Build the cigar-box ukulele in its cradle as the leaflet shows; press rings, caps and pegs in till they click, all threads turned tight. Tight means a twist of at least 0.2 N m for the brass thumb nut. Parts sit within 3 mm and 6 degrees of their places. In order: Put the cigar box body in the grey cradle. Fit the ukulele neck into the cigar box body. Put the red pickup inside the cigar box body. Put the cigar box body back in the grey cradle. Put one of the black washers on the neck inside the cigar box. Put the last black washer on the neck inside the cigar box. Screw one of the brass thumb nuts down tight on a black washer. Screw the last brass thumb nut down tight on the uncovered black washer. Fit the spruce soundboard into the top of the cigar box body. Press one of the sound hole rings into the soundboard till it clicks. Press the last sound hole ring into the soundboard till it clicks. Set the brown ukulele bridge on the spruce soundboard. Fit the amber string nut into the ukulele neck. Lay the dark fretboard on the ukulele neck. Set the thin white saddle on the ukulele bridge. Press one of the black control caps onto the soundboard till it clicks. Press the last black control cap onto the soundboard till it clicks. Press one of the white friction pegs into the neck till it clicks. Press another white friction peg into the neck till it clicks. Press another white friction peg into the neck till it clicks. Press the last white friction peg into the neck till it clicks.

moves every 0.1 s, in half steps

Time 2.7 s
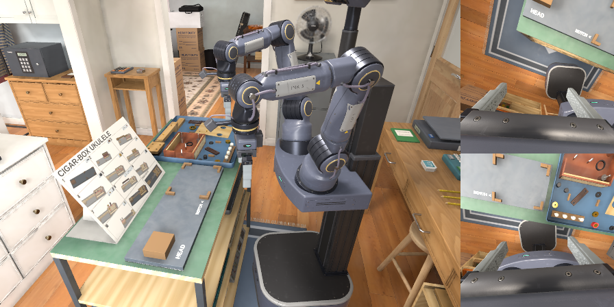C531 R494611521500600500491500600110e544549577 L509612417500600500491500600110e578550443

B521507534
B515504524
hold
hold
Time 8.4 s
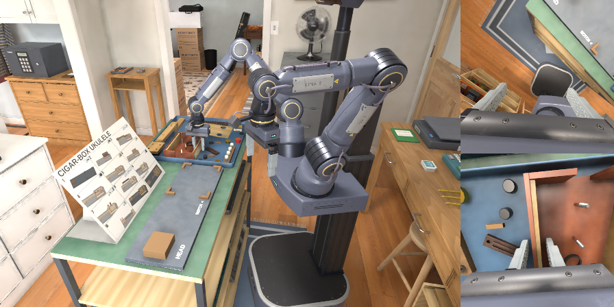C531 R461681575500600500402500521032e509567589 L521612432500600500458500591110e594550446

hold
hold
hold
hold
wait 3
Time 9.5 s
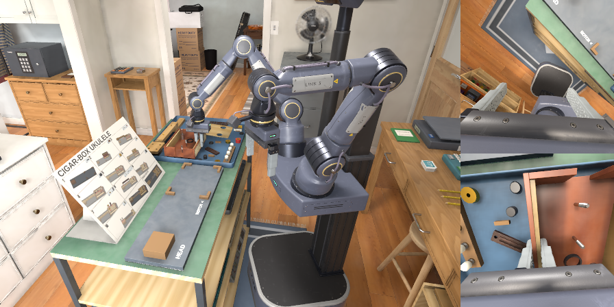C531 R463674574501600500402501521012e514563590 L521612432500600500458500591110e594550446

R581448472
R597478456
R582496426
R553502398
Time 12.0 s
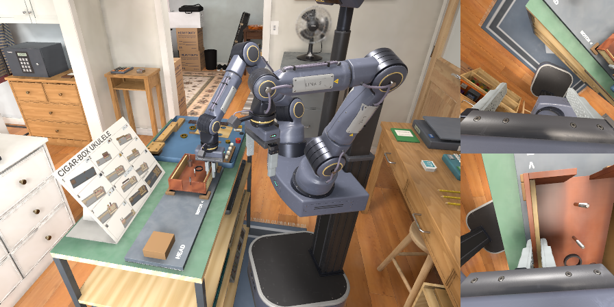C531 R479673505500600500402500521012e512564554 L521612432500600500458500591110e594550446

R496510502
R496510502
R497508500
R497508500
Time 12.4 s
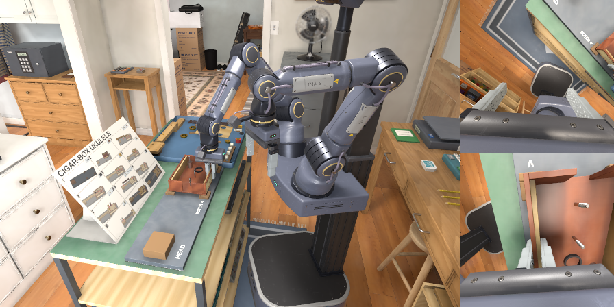C531 R479674505500600500402500521012e512565553 L521612432500600500458500591110e594550446

R497508500
R496508502
R496508502
R496510502
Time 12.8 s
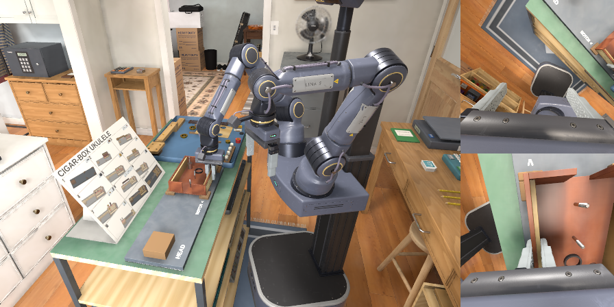C531 R479676505500600500402500521012e511565552 L521612432500600500458500591110e594550446

R497510500
R497510500
R497508500
R498508503
R498502503 L498502503
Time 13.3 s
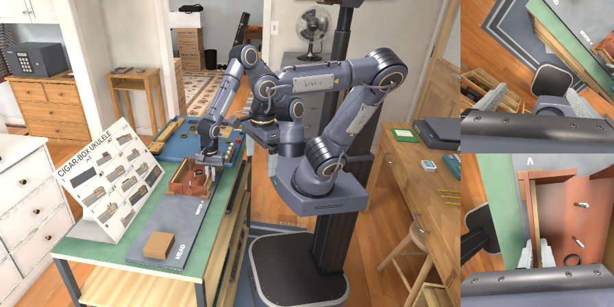C531 R479677505500600500402500521012e510566552 L521612432500600500458500591110e594550446

hold
hold
R497502500
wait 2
R497502500500500500521
hold
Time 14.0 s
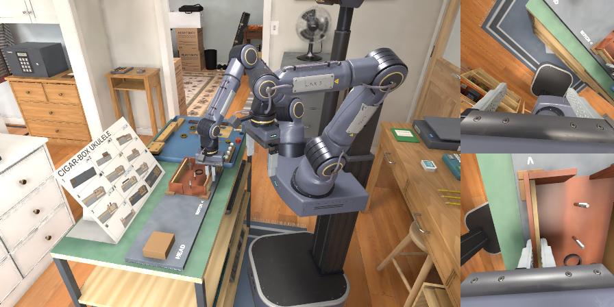C531 R479677505500600500402500521012e510566552 L521612432500600500458500591110e594550446

hold
hold
hold
hold
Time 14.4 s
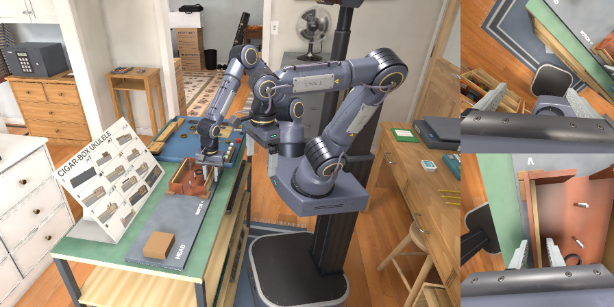C531 R479677505500600500402499521033e510566552 L521612432500600500458500591110e594550446

R496496502
R498478503
R493456510
R485438528
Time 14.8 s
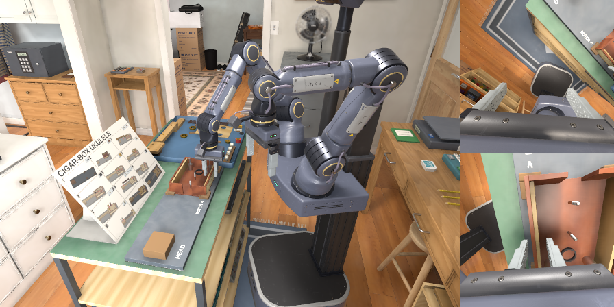C531 R478670506499600500402499521033e512564554 L521612432500600500458500591110e594550446

R471438555498500499503
R454458588
R443480611500502500506
R438492618
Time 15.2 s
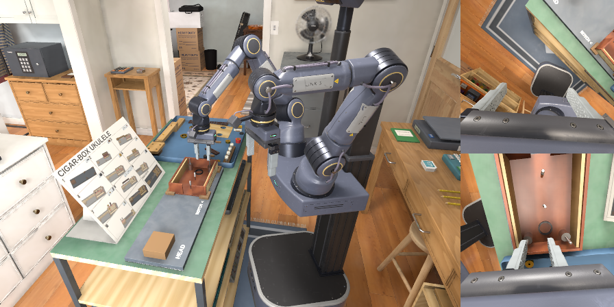C531 R469662525499600500402499521039e515560567 L521612432500600500458500591110e594550446

R436494621501500498504
R437498622 L496502502
R438500621
R437502622
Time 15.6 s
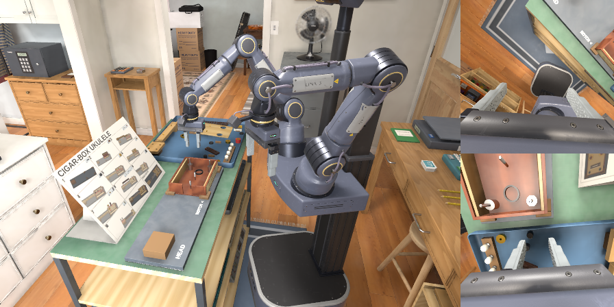C531 R456661550500600500402500521041e513562579 L521612432500600500458500591110e594550446

R436502621500500500504
R437502620
R438504618
R436506621
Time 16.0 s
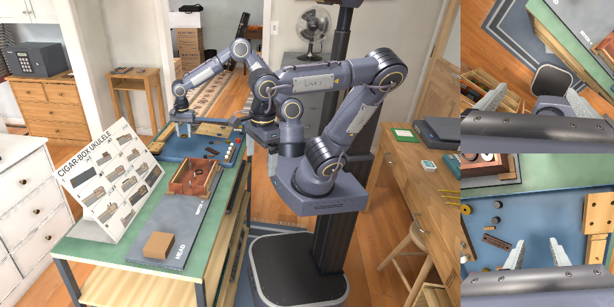C531 R443660575500600500402500521045e508567588 L521612432500600500458500591110e594550446

R437506620502500501505
R436508621
R437510620
R436512621
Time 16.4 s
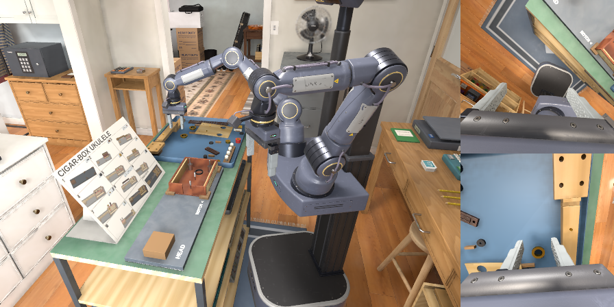C531 R430662600500600500402500521050e501577596 L521612432500600500458500591110e594550446

R436516617500500500504
R438520611
R444526595
R457528567
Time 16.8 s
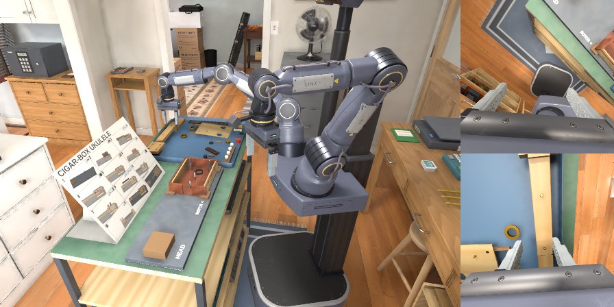C531 R419666621501600499402501521054e490601603 L521612432500600500458500591110e594550446

R471524538
R480514518502500504500
hold
hold
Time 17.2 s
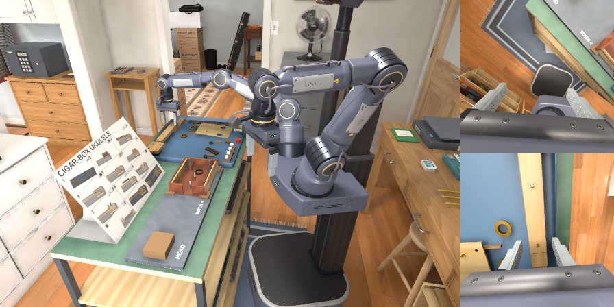C531 R418668623499600500402499521054e490603603 L521612432500600500458500591110e594550446

hold
R488514503
R487528501
R489540502500502497500
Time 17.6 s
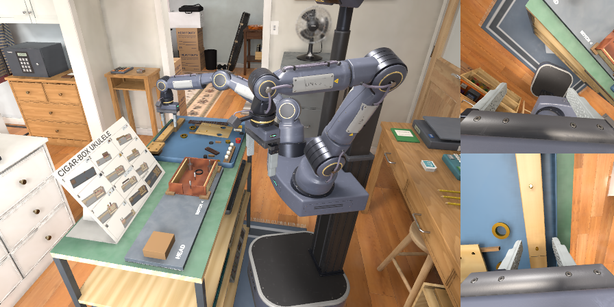C531 R417671622499600500402499521054e489604603 L521612432500600500458500591110e594550446

R490544503
R492540504
R492530504
hold
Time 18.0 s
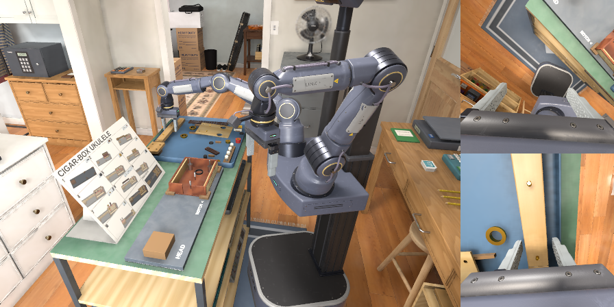C531 R417678622500600500402500521054e488608603 L521612432500600500458500591110e594550446

hold
hold
R491504506500500500460
R489506505500500500460
R490506503500500500460
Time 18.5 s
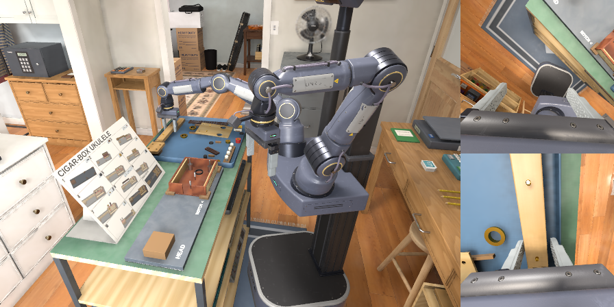C531 R417678623500600500402500521040e488608603 L521612432500600500458500591110e594550446

R490504503500500500460
R492502504500500500464
hold
hold
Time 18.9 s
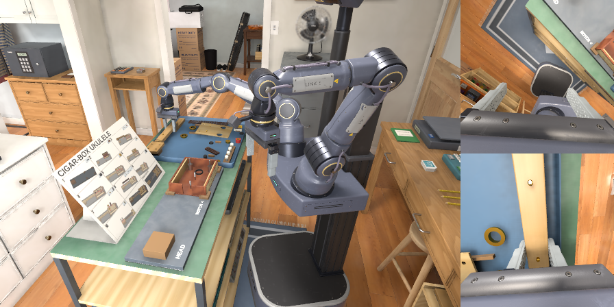C531 R417678623499600500402499521035e488607603 L521612432500600500458500591110e594550446

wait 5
R492504504
hold
hold
hold
R493482503
R496458502
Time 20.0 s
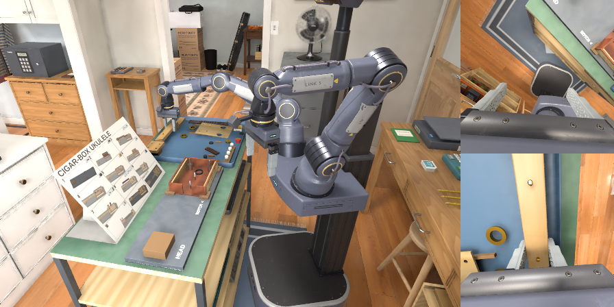C531 R417676622499600500402499521035e489607603 L521612432500600500458500591110e594550446

R511426498
R530408492
R560410481
R585430474
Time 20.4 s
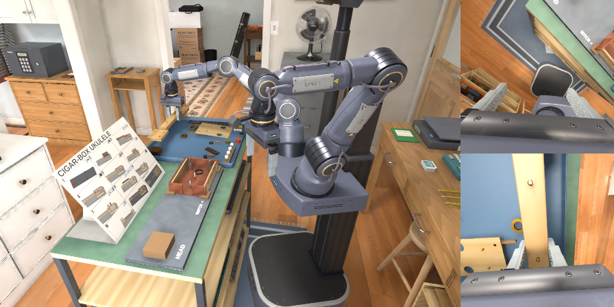C531 R430656619499600501402499521035e502581604 L521612432500600500458500591110e594550446

R606452468
R616476465
R620492453
R616500440
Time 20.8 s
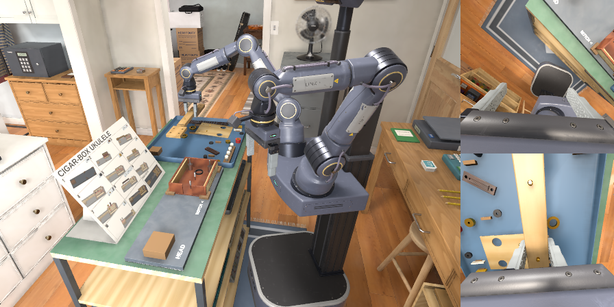C531 R452652611499600501402498522035e517566603 L521612432500600500458500591110e594550446

R597502419
R576504397
R550504381
R532504376
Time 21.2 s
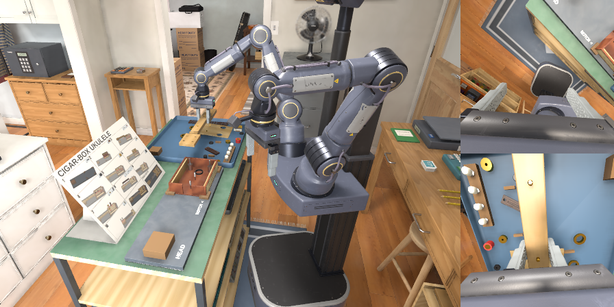C531 R467652589499600501402499522035e531556599 L521612432500600500458500591110e594550446

R517502370
R506502367
R495502369
R488502369
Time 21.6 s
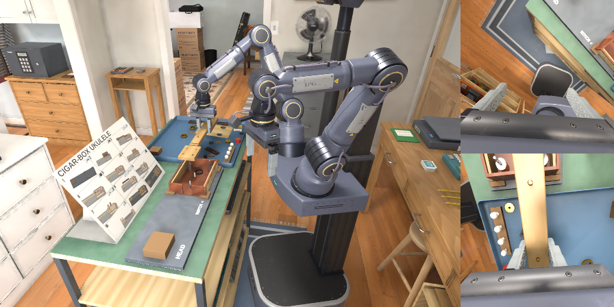C531 R469652561500600501402499522035e528555592 L521612432500600500458500591110e594550446

R482502370
R478502369e467504432
R475502374
R472502370
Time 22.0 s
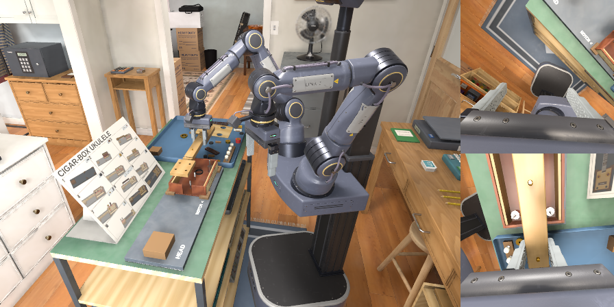C531 R466652534500600501402500522036e518558579 L521612432500600500458500591110e594550446

R472504377
R472504377497498500500
R475504384
R475504387
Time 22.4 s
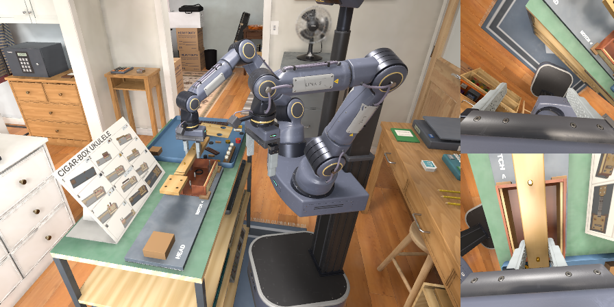C531 R461652508500600500402500521036e510564563 L521612432500600500458500591110e594550446

R475506391498500499500
R475508394
R477510398
R479510402
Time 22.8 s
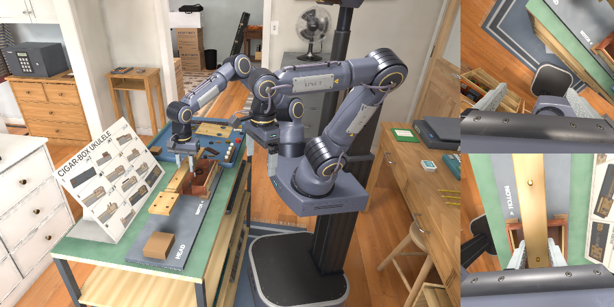C531 R457654485501600500402501521036e504574546 L521612432500600500458500591110e594550446

R479512409
R479516416
R483524438
R489528460
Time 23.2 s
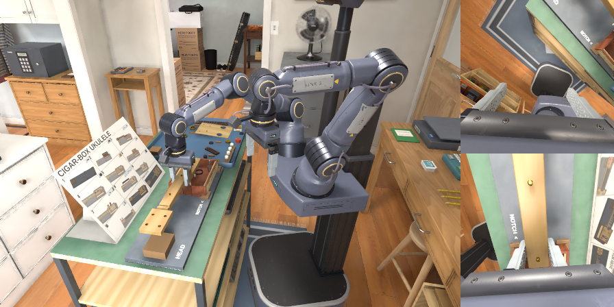C531 R454657469501600500402501521036e501587531 L521612432500600500458500591110e594550446

R493520485
R497510498
hold
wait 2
R497506500
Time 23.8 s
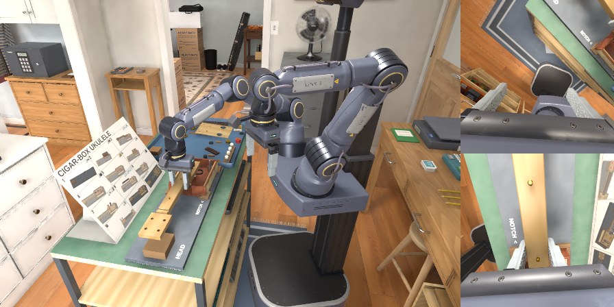C531 R454659468500600500402500521035e501590529 L521612432500600500458500591110e594550446

R497508500
R497512500
R496512502499498502500
R496512502
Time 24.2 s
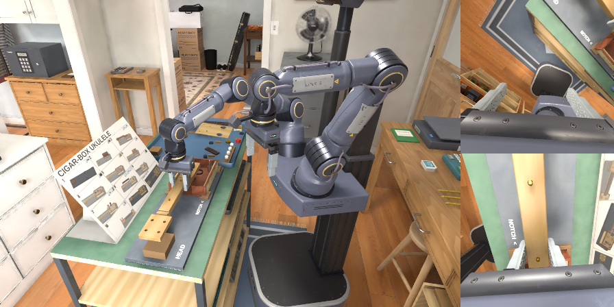C531 R454661468500600500402500520035e501590529 L521612432500600500458500591110e594550446

R496510499
R496510499
R497510500
R498508503
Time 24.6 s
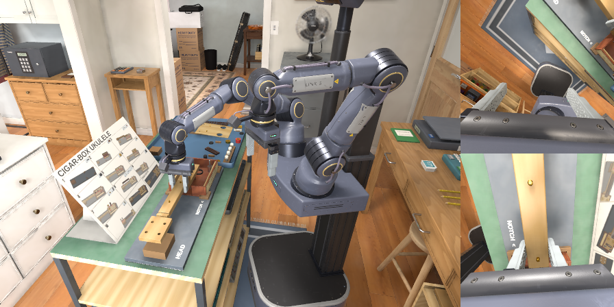C531 R453662467500600500402500520035e501591529 L521612432500600500458500591110e594550446

R498508503
R498510503
R499512502
R497512500
